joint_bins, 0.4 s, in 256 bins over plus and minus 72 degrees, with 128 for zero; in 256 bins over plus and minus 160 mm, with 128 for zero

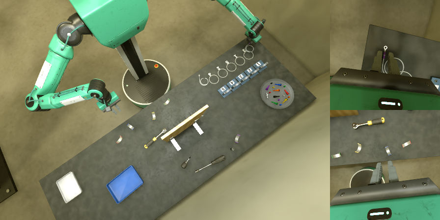R joints 42 65 -44 138 59 -97 -125, 453 -303 296, 34 -6 -94, 8 -99 9, 16. L joints 31 64 -47 52 56 -62 -96, 493 814 34, -1 37 -93, 100 5 1, 16. Torso joints 791. Base. Camera 818 -134 1183, -22 7 -97, 57 82 -8

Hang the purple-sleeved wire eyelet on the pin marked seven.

128 128 128 128 128 128 128 36 128 127 128 126 128 129 127 36 128 128 128 128
